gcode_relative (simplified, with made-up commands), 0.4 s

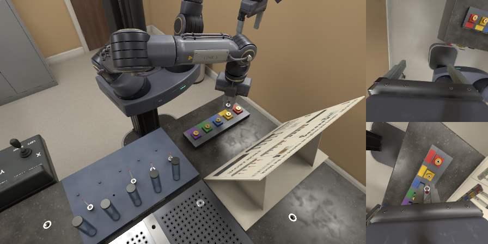R 462 32 105, 0 -1 -100, 88 47 -1, 15. L 311 302 239, 0 0 -100, 0 -100 0, 110. Base. Camera 762 -464 664, -48 43 -77, 67 74 0

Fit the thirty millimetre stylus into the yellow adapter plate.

T1 G91 G1 X1.2 Y13.7 Z-14.9 A0.4 B-0.1 C9.9 S0.0
